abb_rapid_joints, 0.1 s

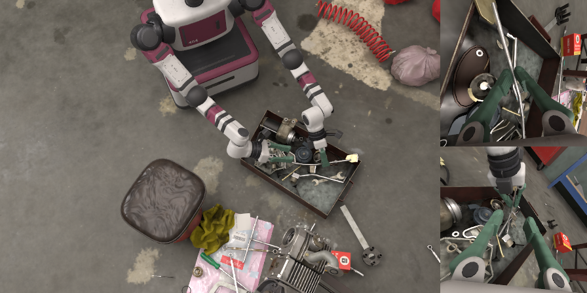R joints 49 -13 46 57 -49 89, 601 128 145, 38 86 -35, 89 -25 38, 40. L joints 41 21 39 -154 38 68, 670 262 73, 69 1 -73, 71 -23 67, 6. Torso joints 22. Camera 1215 -266 2072, -36 8 -93, 38 92 -7
T_ROB_R: MoveAbsJ [48.8,-12.8,46.2,56.8,-48.7,88.8], vmax, fine, tool0;
T_ROB_R: g_MoveTo 39.8;
T_ROB_L: MoveAbsJ [41.4,20.6,38.5,-154.3,38.0,68.1], vmax, fine, tool0;
T_ROB_L: g_MoveTo 5.7;
Set_torso [22.0];

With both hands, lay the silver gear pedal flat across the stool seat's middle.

T_ROB_R: MoveAbsJ [48.8,-12.8,46.2,56.8,-48.7,88.9], vmax, fine, tool0;
T_ROB_L: MoveAbsJ [40.4,21.3,43.7,-153.6,43.7,72.8], vmax, fine, tool0;
T_ROB_L: g_MoveTo 0.0;
